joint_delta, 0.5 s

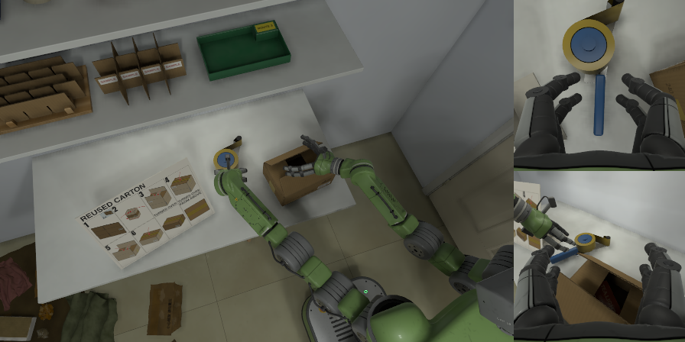R joints -25 4 67 43 36 -56 84, 687 164 229, 69 62 -37, 67 -74 0, 126, tips 19 -74 146, 18 74 146, -18 74 147, -18 -74 146. L joints 24 44 34 22 47 -91 77, 747 409 99, 48 -14 -86, -26 -96 1, 60, tips 19 40 147, 18 -36 147, -18 -36 147, -18 36 147. Torso joints 657. Base. Camera 198 504 1335, 39 -15 -91, -33 -94 1

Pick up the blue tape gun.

R494505497499493502507500t500499500r500500500 L499500495493491516484501t500498500i500498500m500498500r500502500 B500500500
